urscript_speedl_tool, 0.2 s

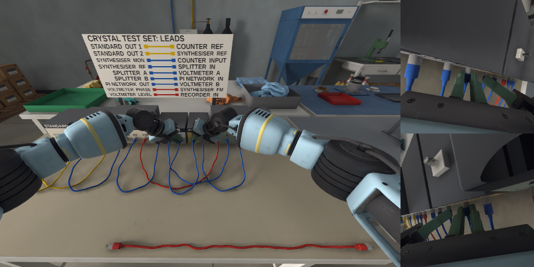R -26 399 490, -51 76 41, 83 56 0, 13. L -96 399 490, 52 76 40, 83 -56 -1, 13. Base. Head 0 37. Camera 445, 0 59 80, 100 0 0

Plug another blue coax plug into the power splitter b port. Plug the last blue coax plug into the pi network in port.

speedl(in_tool([-0.024, -0.002, -0.023, 0.02, 0.00, 0.00]), a=5) # right
rq_move(200) # right
speedl(in_tool([-0.022, 0.003, -0.015, 0.02, 0.00, 0.01]), a=5) # left
rq_move(200) # left
set_base([0.006, 0.000, 0.00])
set_head([0.00, 0.00])
